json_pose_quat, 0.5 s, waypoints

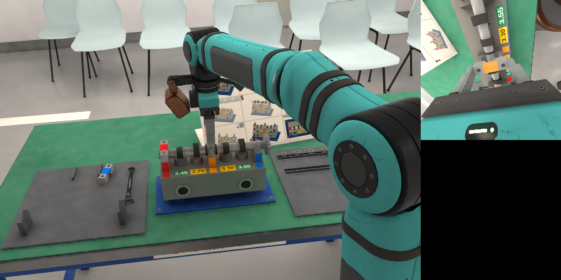R 608 254 982, 0 0 -100, -99 -11 0, 72. Camera -269 225 1500, 85 3 -53, 0 -100 -5
{"arm": {"position": [0.608, 0.254, 0.982], "rotation": [0.002, -0.743, 0.669, -0.002], "gripper": 0.072}}

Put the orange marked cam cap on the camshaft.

{"arm": {"position": [0.608, 0.252, 0.970], "rotation": [0.001, -0.743, 0.669, -0.003], "gripper": 0.062}}
